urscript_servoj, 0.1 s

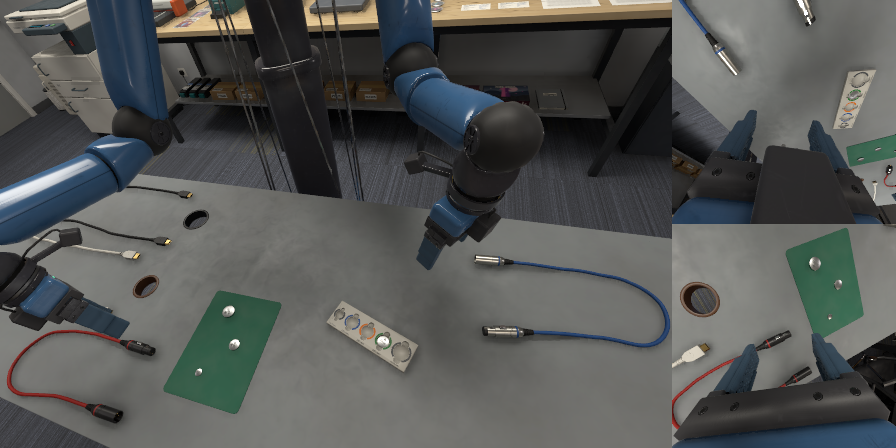R joints 37 19 84 20 -110 10, 479 -424 102, 9 33 -94, 64 71 31, 75. L joints -4 20 87 9 -114 33, 526 153 118, -13 -13 -98, 44 -90 6, 75. Torso joints 802. Base. Camera 814 -36 566, -66 5 -75, 23 96 -14
servoj([0.6397, 0.3332, 1.4682, 0.3429, -1.9112, 0.1685]) # right
rq_move(52) # right
servoj([-0.0702, 0.3555, 1.5167, 0.1567, -1.9882, 0.5778]) # left
rq_move(52) # left
set_torso([0.802])
set_base([0.000, 0.000, 0.0000])

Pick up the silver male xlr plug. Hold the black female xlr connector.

servoj([0.7114, 0.3548, 1.3864, 0.5064, -1.9010, 0.5144]) # right
servoj([0.0441, 0.3609, 1.4530, 0.2357, -1.9792, 0.7225]) # left
set_base([0.000, 0.000, 0.0001])
